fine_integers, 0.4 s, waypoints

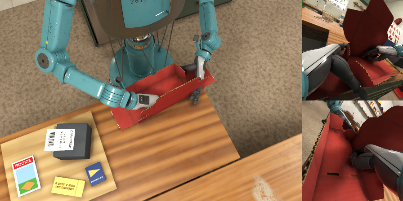R 478 -103 -4, 9 22 -97, 38 90 24, 0, tips 33 78 95, 30 109 122, 5 40 64. L 422 30 16, 2 -93 -37, -100 -3 1, 96, tips 11 29 115, 33 -134 106, 4 -151 105. Base. Camera 784 -237 930, -34 13 -93, 37 93 -1
47833,-10263,-387,6065,30124,3634,0,3255,7770,9469,2971,10883,12191,499,4019,6410,42232,2975,1580,15105,-14626,10134,9600,1073,2907,11479,3347,-13448,10558,442,-15090,10475,0,0,0

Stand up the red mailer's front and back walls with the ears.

47723,-10241,-701,6084,30161,3437,0,3250,7754,9484,2941,11002,12087,558,4014,6334,42221,2399,1605,15189,-14607,10288,9600,1759,3243,11254,1918,-14787,8970,451,-15086,10481,-7,-3,0
